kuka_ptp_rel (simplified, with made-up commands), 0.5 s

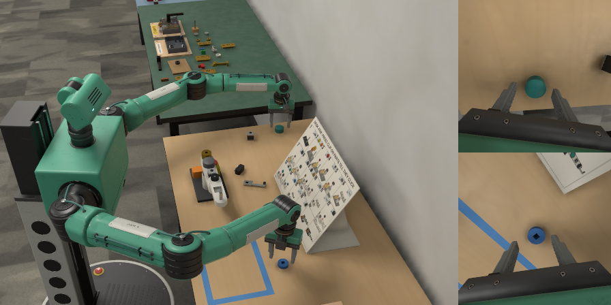R joints 99 29 -105 76 -80 81 -29, 705 -179 42, 0 0 -100, 96 -27 0, 60. L joints 92 49 -97 42 95 -87 -97, 717 604 35, 0 0 -100, -100 0 0, 64. Torso joints 492. Base. Camera 607 -1343 1325, -5 80 -60, 100 5 -1

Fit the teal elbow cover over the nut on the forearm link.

L: PTP_REL {A1 -1.38, A2 0.13, A3 0.32, A4 0.16, A5 -0.09, A6 1.18, A7 0.05}
